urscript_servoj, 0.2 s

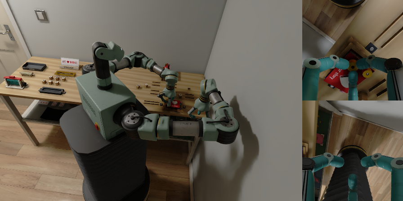R joints 103 50 -101 109 -115 105 -7, 470 -255 165, 0 0 -100, -84 -54 0, 36, tips 0 -26 133, 23 13 133, -22 13 133. L joints 82 16 -93 93 -131 103 161, 492 24 44, 0 0 -100, -44 90 0, 16, tips 0 16 132, 14 -8 132, -14 -7 132. Torso joints 338. Base. Camera -231 -637 990, 47 55 -69, 79 -61 5
servoj([1.7995, 0.8651, -1.7551, 1.9012, -2.0105, 1.8286, -0.1267]) # right
rq_move(190) # right
set_thumb([0.000, -0.026, 0.133]) # right
set_index([0.023, 0.013, 0.133]) # right
set_middle([-0.022, 0.013, 0.133]) # right
servoj([1.4275, 0.2798, -1.6197, 1.6171, -2.2784, 1.7925, 2.8181]) # left
rq_move(227) # left
set_thumb([0.000, 0.016, 0.132]) # left
set_index([0.014, -0.008, 0.132]) # left
set_middle([-0.014, -0.007, 0.132]) # left
set_torso([0.338])
set_base([0.000, 0.000, 0.0000])

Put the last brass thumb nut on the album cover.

rq_move(191) # right
set_middle([-0.021, 0.013, 0.133]) # right
servoj([1.4186, 0.2797, -1.6223, 1.6144, -2.2836, 1.7858, 2.8200]) # left
rq_move(253) # left
set_thumb([0.000, 0.006, 0.126]) # left
set_index([0.002, 0.000, 0.122]) # left
set_middle([-0.001, 0.002, 0.121]) # left
set_base([0.000, 0.000, -0.0002])
